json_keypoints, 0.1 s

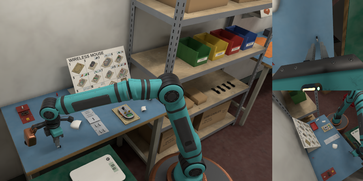R 686 448 852, 0 -1 -100, -91 40 0, 17. Camera -23 1036 1829, 36 -73 -58, -87 -49 8
{"arm": {"points": [686.6, 449.3, 971.6, 703.0, 440.6, 851.7, 669.4, 455.5, 851.6]}}

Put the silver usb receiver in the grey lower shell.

{"arm": {"points": [686.5, 449.7, 965.5, 703.3, 442.2, 845.5, 669.8, 457.3, 845.5]}}
